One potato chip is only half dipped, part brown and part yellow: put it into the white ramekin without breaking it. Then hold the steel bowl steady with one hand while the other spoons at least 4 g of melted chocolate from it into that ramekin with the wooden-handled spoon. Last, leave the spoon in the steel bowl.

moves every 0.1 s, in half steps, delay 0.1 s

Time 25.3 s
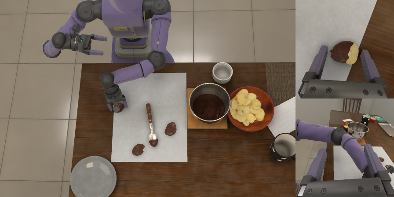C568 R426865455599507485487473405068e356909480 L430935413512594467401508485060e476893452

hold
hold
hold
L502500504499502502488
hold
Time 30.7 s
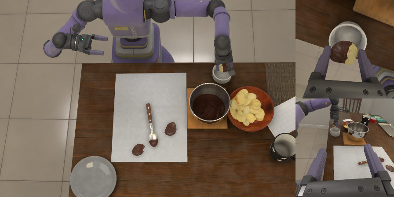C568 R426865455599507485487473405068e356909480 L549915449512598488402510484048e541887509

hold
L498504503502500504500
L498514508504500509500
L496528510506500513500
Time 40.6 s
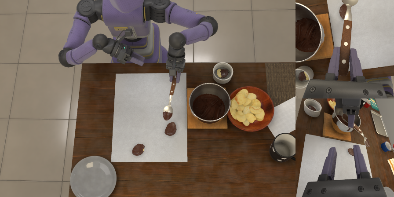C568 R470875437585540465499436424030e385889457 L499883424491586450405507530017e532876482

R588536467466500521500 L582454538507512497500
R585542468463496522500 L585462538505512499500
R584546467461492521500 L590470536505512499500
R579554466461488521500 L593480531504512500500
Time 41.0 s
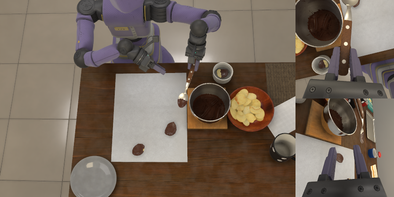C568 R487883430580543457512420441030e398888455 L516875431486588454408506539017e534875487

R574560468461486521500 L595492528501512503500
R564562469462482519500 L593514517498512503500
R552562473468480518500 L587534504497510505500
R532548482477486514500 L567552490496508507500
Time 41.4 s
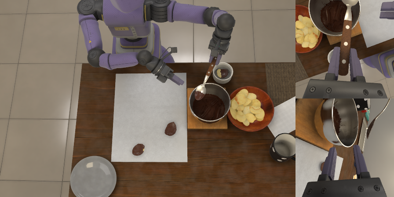C568 R503897422578543455531411468030e412889456 L537875436478587455413503549017e536876492

R517528492486492508500 L548560483496506507500
R507512497493496503500 L530548485497504505500
L517532492
L505516496
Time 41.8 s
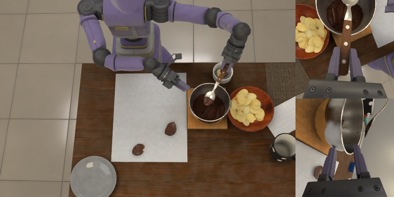C568 R508902420578544455538410478030e417891457 L547886432471584454415500553017e538880493

hold
L499500502500500500500
L498500503
hold
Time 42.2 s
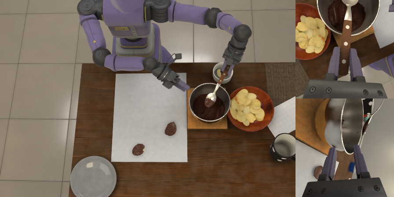C568 R508902420578544455538410478030e417891457 L547888432471584454415500553017e538880493

hold
R496498507 L495498504
R495498509 L493500503
L493500503
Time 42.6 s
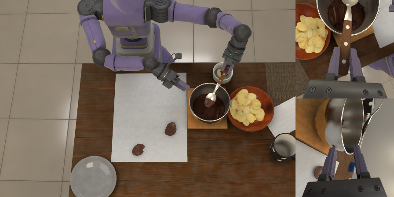C568 R507902420578544456538410478030e417891457 L547888432471584454415500553017e538880494

L495498504
hold
hold
R503506499
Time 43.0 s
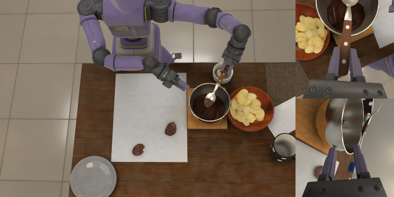C568 R507902420578544456538410478030e417891457 L547888432471584454415500553017e538881494

R509516496
R517524492
R522526487497500501500
R520518491
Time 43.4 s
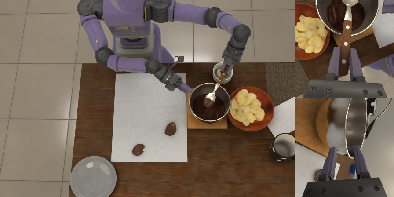C568 R511907418578544456538410478030e420892458 L547888432471584454415500553017e538881494

R514510497
R506504501
hold
hold
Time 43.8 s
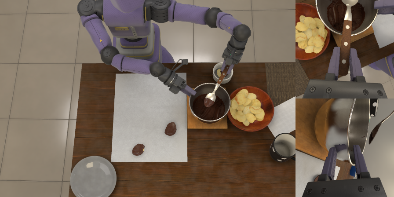C568 R514909416578544455538410479030e425893460 L547888432471584454415500553017e538881494

R495496504500500500497
hold
hold
R497500505500500500497
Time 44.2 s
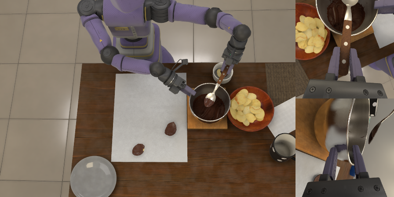C568 R514909416578544455538410479027e425893460 L547888432471584454415500553017e538881494

hold
R497498505500500500497
hold
R495498504500500500497
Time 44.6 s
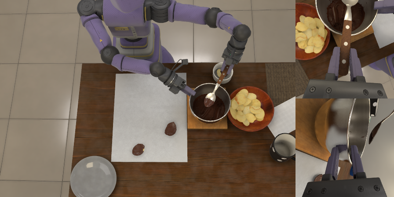C568 R514909416578544455538410478021e425893460 L547888432471584454415500553017e538881494

hold
R497498505500500500497
hold
R497500505500500500497
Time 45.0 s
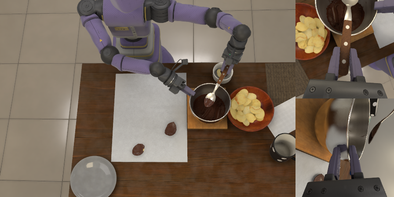C568 R514909416578544455538410478016e425893460 L547888432471584454415500553017e538881494

hold
R497502505500500500497
hold
hold
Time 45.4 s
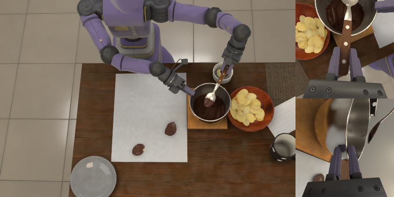C568 R514908416578544455538410478012e425893460 L547888432471584454415500553017e538881494

hold
hold
hold
hold
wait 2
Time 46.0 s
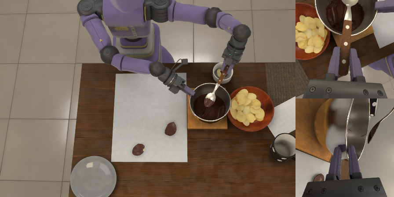C568 R514908416578544455538410478012e425893460 L547888432471584454415500553017e538881494

hold
hold
hold
hold
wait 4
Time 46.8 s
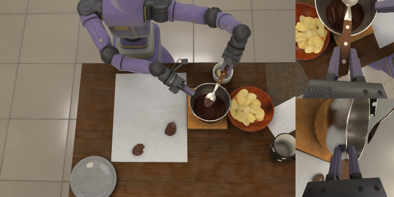C568 R514908416578544455538410478012e425893460 L547888432471584454415500553017e538881494

hold
hold
hold
hold
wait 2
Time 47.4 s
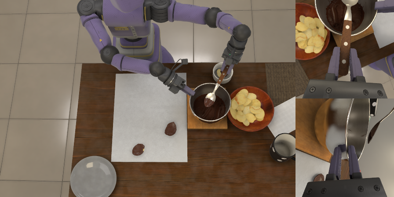C568 R514908416578544455538410478012e425893460 L547888432471584454415500553017e538881494

hold
hold
hold
hold
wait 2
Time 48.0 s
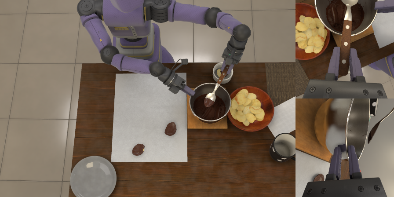C568 R514908416578544455538410478012e425893460 L547888432471584454415500553017e538881494

hold
hold
hold
hold
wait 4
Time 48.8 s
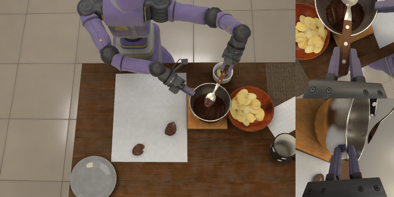C568 R514908416578544455538410478012e425893460 L547888432471584454415500553017e538881494

hold
hold
hold
hold
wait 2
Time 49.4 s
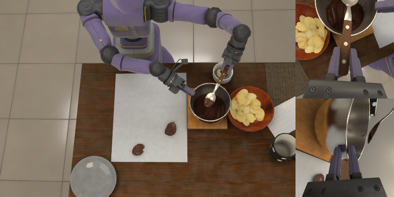C568 R514908416578544455538410478012e425893460 L547888432471584454415500553017e538881494

hold
hold
hold
hold
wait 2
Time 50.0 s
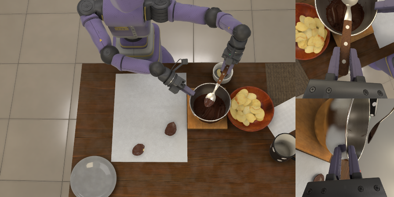C568 R514908416578544455538410478012e425893460 L547888432471584454415500553017e538881494

hold
hold
hold
hold
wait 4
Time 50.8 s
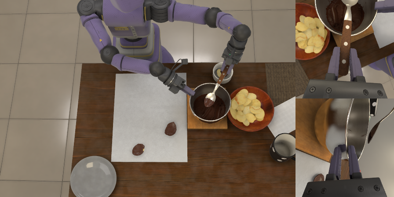C568 R514908416578544455538410478012e425893460 L547888432471584454415500553017e538881494

hold
hold
hold
hold
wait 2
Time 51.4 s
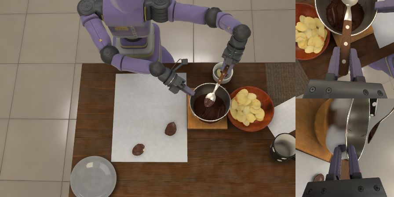C568 R514908416578544455538410478012e425893460 L547888432471584454415500553017e538881494

hold
hold
hold
hold
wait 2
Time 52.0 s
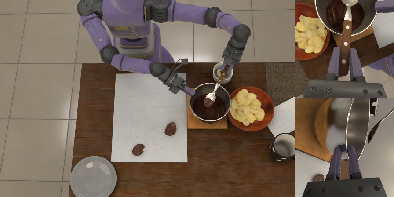C568 R514908416578544455538410478012e425893460 L547888432471584454415500553017e538881494

hold
hold
hold
hold
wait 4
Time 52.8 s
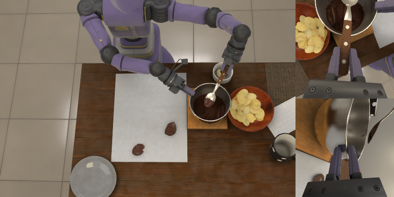C568 R514908416578544455538410478012e425893460 L547888432471584454415500553017e538881494

hold
hold
hold
L497500501504500498500
L498502499509500494500
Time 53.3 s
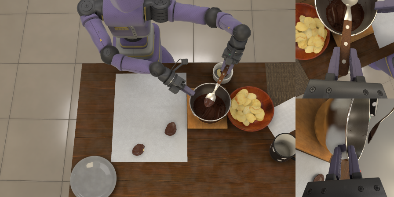C568 R514908416578544455538410478012e425893460 L547888432471584454415500553017e538881494

L495510497519500488500
L493516496527500483500
L491518492531500479500
L490520489538500476500
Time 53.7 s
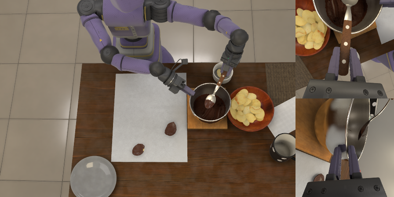C568 R514908416578544455538410478012e425893460 L546890431479592466415500553017e536878488

L488520488539500475500
L489516491535500477500
L491512495528500482500
L491510495520500486500
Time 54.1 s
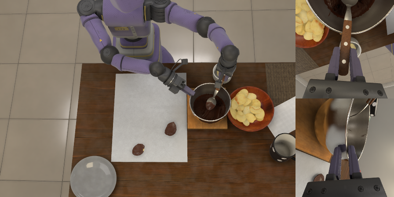C568 R514908416578544455538410478012e425893460 L544895427496600495415499553017e527873477

L492512498513500489500
L492518498505500496500
R498504503500500500500 L486532489482500510500e526520518
L481538481459500524500
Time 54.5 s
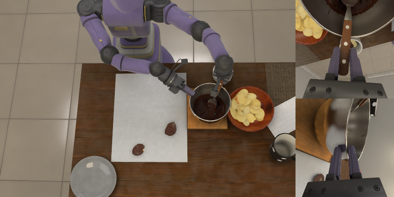C568 R514908416578544455538410478012e425893460 L543899425503600503415500553017e526873475

L487526490449500534500
L496506502441500539500
R497504505 L506500518427500547500
L510498530416502554500
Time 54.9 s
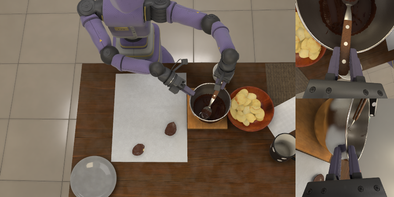C568 R514908416578543455538410479012e425893460 L542904423477590464415500553017e539884495

L513494532428500545500
L514494527451498531500
L508494517473498517500
L505492510
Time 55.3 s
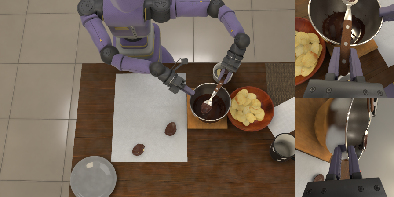C568 R514908416578543455538410479012e425893460 L545904429455554429415500553017e541889513

R498502503500500500497 L500494507
hold
hold
hold
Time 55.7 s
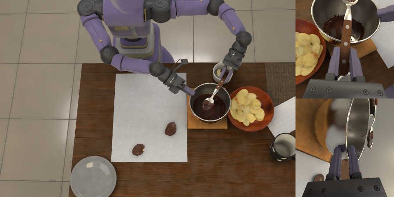C568 R514908416578543455538410479011e425893460 L545903430455553428415500553017e541889513

hold
hold
hold
R498506503 L499498502
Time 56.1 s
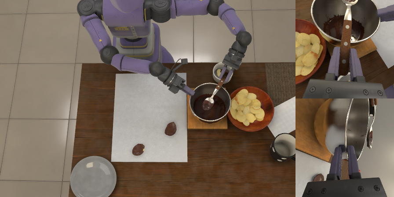C568 R514908416578543455537410479010e425893460 L545903430455553428415500553017e541889513

L500498500
hold
hold
hold
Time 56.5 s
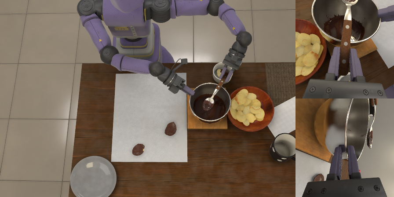C568 R514908416578543455537410479010e425893460 L546903429455553428415500553017e541889513

hold
hold
hold
hold
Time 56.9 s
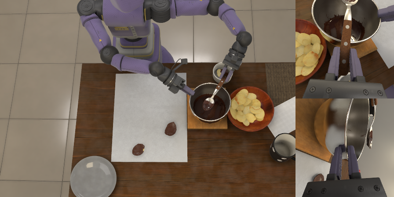C568 R514908416578543455537410479010e425893460 L546903429455553428415500553017e541889513

hold
hold
hold
hold
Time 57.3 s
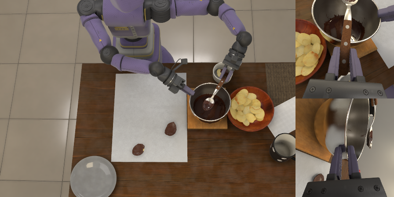C568 R514908416578543455537410479010e425893460 L546903429455553428415500553017e541889513

hold
hold
hold
hold
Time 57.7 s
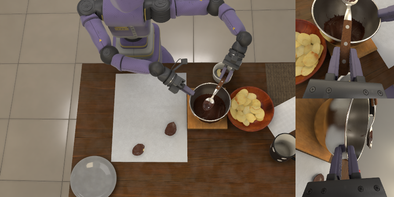C568 R514908416578543455537410479010e425893460 L546903429455553428415500553017e541889513

hold
hold
hold
hold
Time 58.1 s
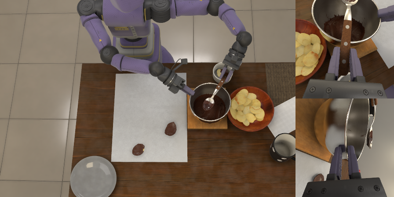C568 R514908416578543455537410479010e425893460 L546903429455553428415500553017e541889513

L502496513
L508494529
L519492549500502500500
L529490567501504498500
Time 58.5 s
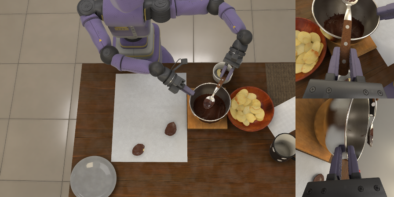C568 R514908416578543455537410479010e425893460 L547903432455553428415500553017e541889515

L536490583502504497500
L541492591502502497500e495510535
L541500593503502495500e497512528
L540510592502504492500
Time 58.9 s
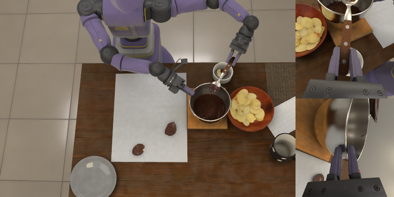C568 R513908416578543455537410479010e425893460 L555901449455554429416501554017e540891523

L540520592502504489500
L539526589502502485500
L537524581502502473500
L532518571501504461500
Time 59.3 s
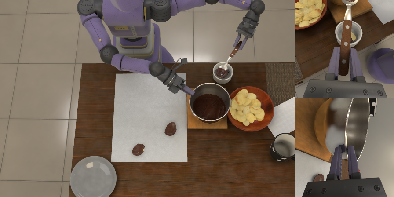C568 R513908416578543455537410479010e425893460 L564905469458559431418508556017e538892531

L519508546500504453500
L506496520501506449500e486506531
L499488502499508448500e487508525
L494484494499510448500e485508524
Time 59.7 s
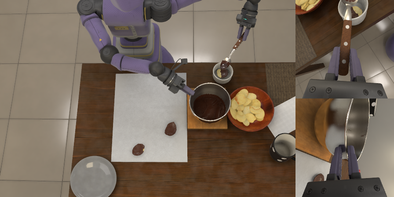C568 R513908416578543455537410479010e425893460 L569907480478570432427534559017e535893540

L493482493500512451500
L492482490500514451500
L491480488501518452500
L489478487501520452500
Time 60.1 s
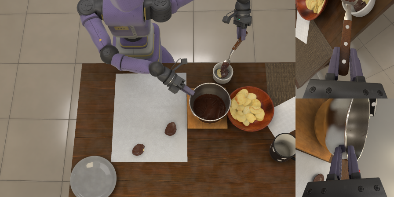C568 R513908416578543455537410479010e425893460 L568904477501574433452559565017e532894544

L486478484502522454500
L484480483504524455500
L485482482504526455500e502504497
L485480482503528457500e504506493
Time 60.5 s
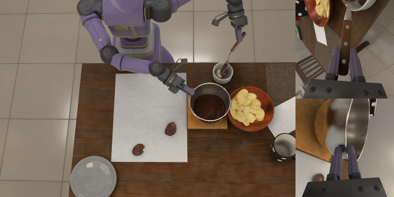C568 R513908416578543455537410479010e425893460 L566900474517573434487569572017e531893546

L485482482504528463500
L485486482505524468500
L488490488503518476500
L491494495502510485500
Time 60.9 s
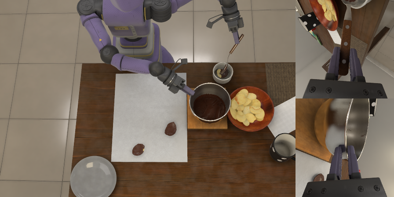C568 R513908416578543455537410479010e425893460 L563896469524569432522565573017e531893545

L497496498501504494500
L498494499
hold
L498494503
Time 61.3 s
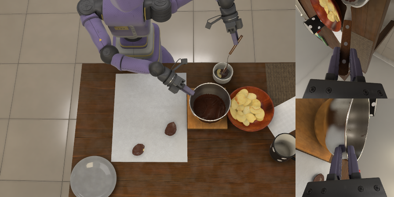C568 R513908416578543455537410479010e425893460 L562895468526568431530562572017e532893545

L498494503
L499494502
L499494502
hold
